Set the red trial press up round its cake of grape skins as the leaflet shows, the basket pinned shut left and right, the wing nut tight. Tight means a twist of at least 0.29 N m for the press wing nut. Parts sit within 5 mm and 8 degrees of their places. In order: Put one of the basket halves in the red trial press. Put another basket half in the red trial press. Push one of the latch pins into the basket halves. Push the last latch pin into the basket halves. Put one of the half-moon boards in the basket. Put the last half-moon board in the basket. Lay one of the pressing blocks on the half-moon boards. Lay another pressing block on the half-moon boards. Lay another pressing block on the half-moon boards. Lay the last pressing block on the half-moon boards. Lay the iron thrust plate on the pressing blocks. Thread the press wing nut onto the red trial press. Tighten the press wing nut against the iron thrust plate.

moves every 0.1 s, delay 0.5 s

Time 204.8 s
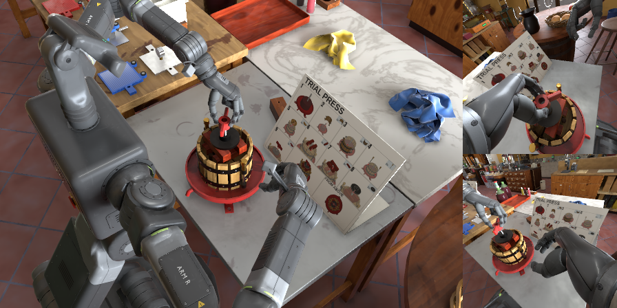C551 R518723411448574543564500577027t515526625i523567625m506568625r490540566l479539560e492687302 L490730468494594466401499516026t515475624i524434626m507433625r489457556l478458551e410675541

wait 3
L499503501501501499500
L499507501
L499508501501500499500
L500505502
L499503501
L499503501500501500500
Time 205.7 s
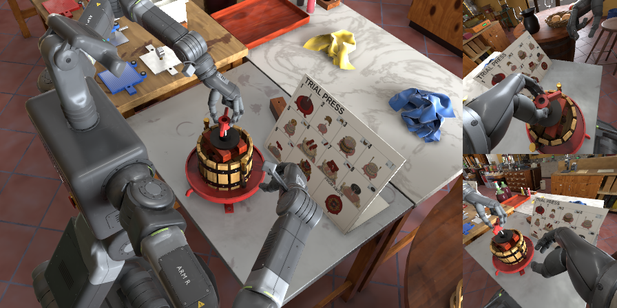C551 R518723411448574543564500577027t515526625i523567625m506568625r490540566l479539560e492687302 L490730469494594466401500516026t515475624i524434626m507433625r489457556l478458551e409676541

L499502501500505500500
L500501501500510500500
L501501501500515500500
L501501501500519500500
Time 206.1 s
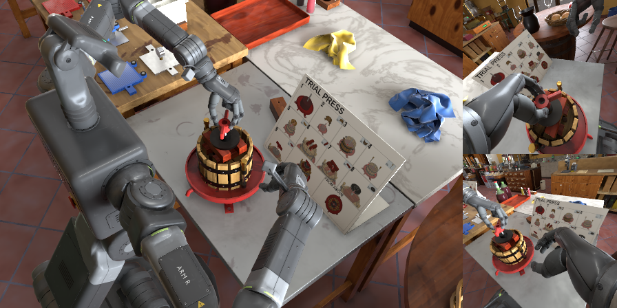C551 R518723411448574543564500577027t515526625i523567625m506568625r490540566l479539560e492687302 L490733469495594467401500516026t515475624i524434626m507433625r489457556l478458551e410677541

L501501500500520500500
L500501500500521500500t499485496i499510497m499505499e511513498
L500501500500521500500
L500501500500521500500
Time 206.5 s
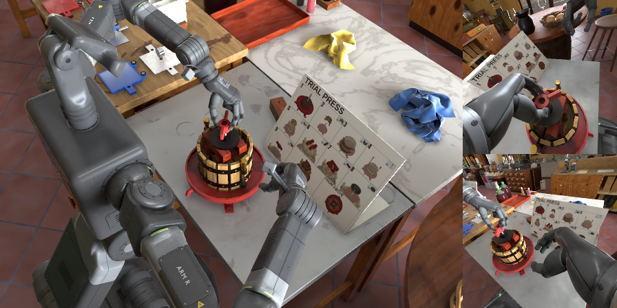C551 R518723411448574543564500577027t515526625i523567625m506568625r490540566l479539560e492687302 L490733469492594468403501525026t516475624i524434626m507434625r489457556l478458551e410678541

L500501500500519500500
L500500500500516500500
L499500500500510500500
hold
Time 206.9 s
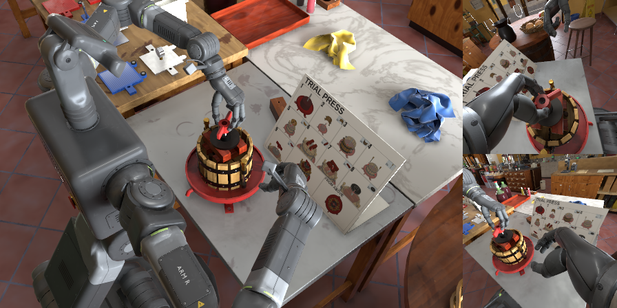C551 R518723411448574543564500577027t515526625i523567625m506568625r490540566l479539560e492687302 L490733469484594471413501549025t516475624i524434626m506434625r489457556l478458551e413683541

hold
hold
hold
L499501501500501500500t500492498i499505499m500502499
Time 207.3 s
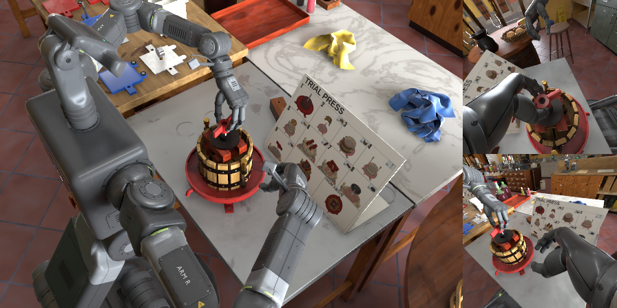C551 R518723411448574543564500577027t515526625i523567625m506568625r490540566l479539560e492687302 L491734469478594475427501568025t516475624i524434626m506435625r489457556l478458551e418688540

Lt501500500i500501500m500501500
Lt500501500i500499500m500499500
Lt500501500i500498500m500498500
Lt500502500i500498500m500497500
L499498500t500503500i500498500m500497500
L499488500i500498500e499491500
